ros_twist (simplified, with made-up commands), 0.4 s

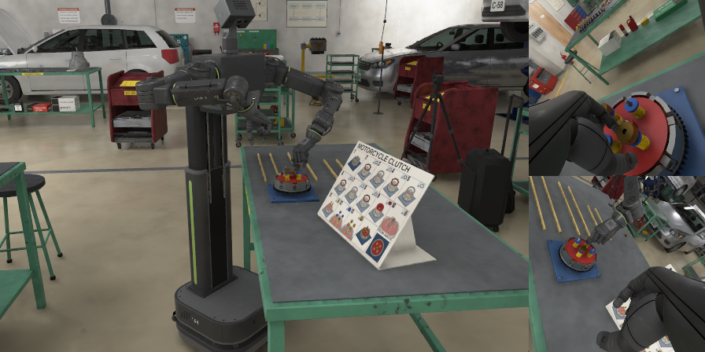R 454 -296 1137, -1 0 -100, 17 99 0, 21, tips 13 16 104, 13 62 105, 5 36 62, -9 33 56, -18 33 49. L 386 40 962, -1 0 -100, 33 95 0, 17, tips 14 -18 104, 13 -59 105, 6 -37 54, -9 -36 47, -18 -35 43. Base. Camera 1432 -1427 1504, -61 73 -31, 77 64 0

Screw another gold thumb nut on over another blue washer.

right_twist: {linear: {x: 0.000, y: -0.001, z: 0.000}, angular: {x: 0.00, y: 0.00, z: 0.00}}
right_gripper: {position: 0.021}
right_thumb: {thumb_x: 0.000, thumb_y: 0.000, thumb_z: 0.000}
right_index: {index_x: 0.000, index_y: 0.000, index_z: 0.000}
right_middle: {middle_x: 0.000, middle_y: 0.000, middle_z: 0.000}
right_ring: {ring_x: 0.000, ring_y: 0.000, ring_z: 0.000}
right_little: {little_x: 0.000, little_y: 0.000, little_z: 0.000}
left_twist: {linear: {x: -0.039, y: 0.036, z: -0.002}, angular: {x: 0.00, y: 0.00, z: 0.00}}
left_gripper: {position: 0.021}
left_thumb: {thumb_x: 0.000, thumb_y: 0.000, thumb_z: 0.000}
left_index: {index_x: 0.000, index_y: -0.004, index_z: 0.000}
left_middle: {middle_x: 0.000, middle_y: 0.001, middle_z: 0.016}
left_ring: {ring_x: 0.000, ring_y: 0.004, ring_z: 0.012}
left_little: {little_x: 0.000, little_y: -0.002, little_z: 0.006}
cmd_vel: {linear: {x: 0.000, y: 0.000}, angular: {z: 0.000}}
